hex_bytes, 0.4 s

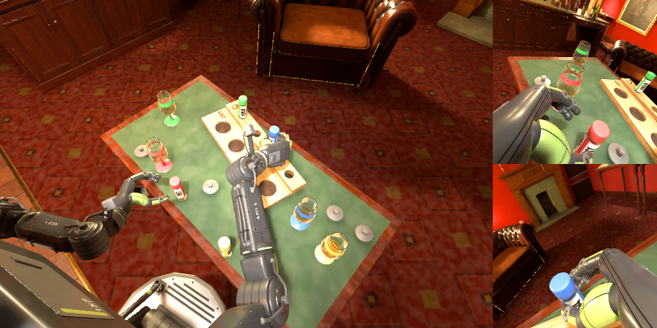R 95 650 507, -3 52 85, 100 0 4, 24, tips 15 27 124, 24 66 125, 7 67 125, -10 42 56, -22 42 51. L -238 664 334, 70 57 42, 51 0 -86, 54, tips 15 -12 124, 24 -81 125, 6 -81 125, -10 -40 66, -22 -39 60. Base. Camera 1578, 1 85 53, 100 -1 0

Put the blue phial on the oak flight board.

7F68187F9800800800E7380080080080080080080080080080080080080080080080880E80D800800800706800800800800800800800800800800800800800800800800800800
